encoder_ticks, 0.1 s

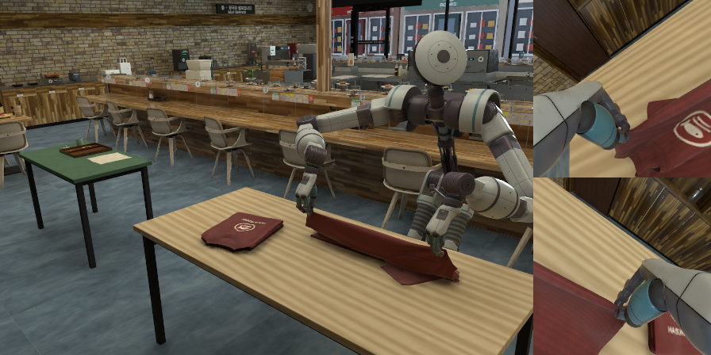R joints 90 62 -76 111 54 -69 54, 696 -288 146, -18 0 -98, 98 0 -18, 0, tips 22 47 153, 30 65 155, 4 58 153. L joints 51 41 -18 111 38 -92 26, 692 312 145, -18 0 -98, -98 2 18, 0, tips 21 -46 154, 30 -63 155, 6 -62 154. Torso joints 450. Base. Camera 2153 931 909, -67 -68 -30, -71 71 -4
3074,2749,1181,3312,2666,1265,2657,0,22,47,153,30,65,155,4,58,153,2626,2513,1840,3309,2481,997,2346,0,21,-46,154,30,-63,155,6,-62,154,450,0,0,2048

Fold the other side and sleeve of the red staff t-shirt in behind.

3073,2730,1181,3274,2683,1266,2636,1,27,84,136,29,40,143,7,48,147,2645,2501,1824,3271,2479,996,2333,0,26,-86,135,28,-37,143,7,-52,148,450,0,0,2048
